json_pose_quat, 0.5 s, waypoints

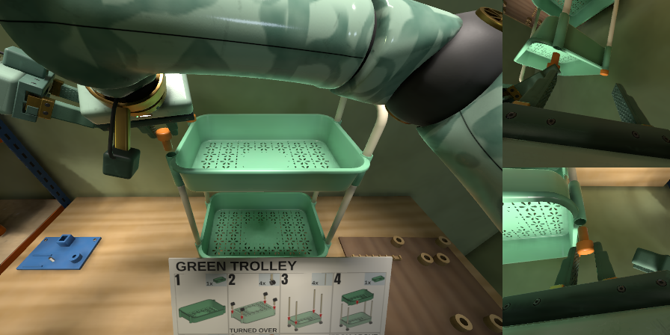R 437 152 1270, 66 21 -72, -30 95 0, 24. L 454 245 1290, 45 -68 -58, 83 55 0, 84. Base. Head 0 38. Camera 142 1 1417, 79 0 -61, 0 -100 0
{"right": {"position": [0.437, 0.152, 1.270], "rotation": [0.368, -0.143, 0.917, 0.056], "gripper": 0.024}, "left": {"position": [0.454, 0.245, 1.290], "rotation": [0.403, 0.420, 0.783, -0.219], "gripper": 0.084}, "base": [0.000, 0.000, 0.000], "head": [0.001, 0.660]}

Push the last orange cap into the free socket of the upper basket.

{"right": {"position": [0.438, 0.151, 1.253], "gripper": 0.014}}
